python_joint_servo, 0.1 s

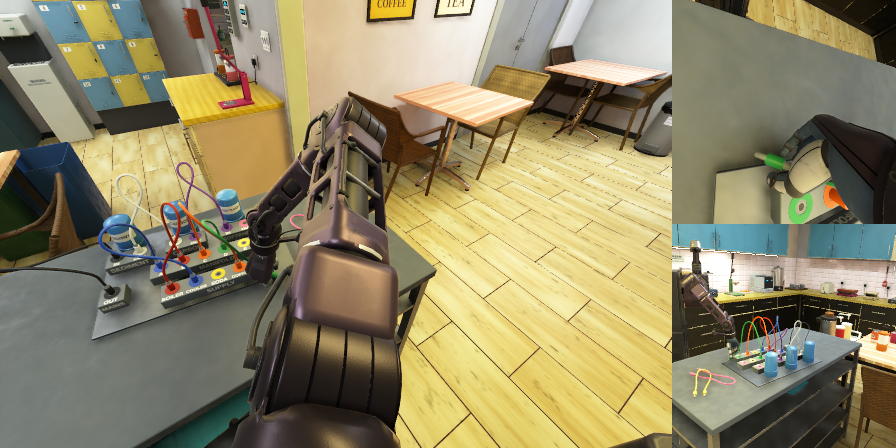R joints 18 105 -67 101 -69 31 88, 253 -513 26, 3 -50 -86, 26 84 -48, 13, tips 12 22 104, 13 57 105, 5 37 62, -8 34 56, -18 33 50. Torso joints 721. Base. Head -86 41. Camera 56 -88 590, 5 -75 -66, -100 -7 0
arm.servo_j([0.315, 1.826, -1.174, 1.768, -1.210, 0.536, 1.540])
arm.gripper.move(0.013)
arm.move_thumb(0.012, 0.022, 0.104)
arm.move_index(0.013, 0.057, 0.105)
arm.move_middle(0.005, 0.037, 0.062)
arm.move_ring(-0.008, 0.034, 0.056)
arm.move_little(-0.018, 0.033, 0.050)
torso.move(0.721)
base.move(0.000, 0.000, 0.000)
head.move(-1.499, 0.723)

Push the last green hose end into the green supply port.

arm.servo_j([0.315, 1.826, -1.174, 1.769, -1.211, 0.537, 1.542])
arm.gripper.move(0.014)
arm.move_thumb(0.012, 0.021, 0.104)
arm.move_index(0.013, 0.058, 0.105)
arm.move_middle(0.005, 0.037, 0.063)
arm.move_little(-0.018, 0.033, 0.051)
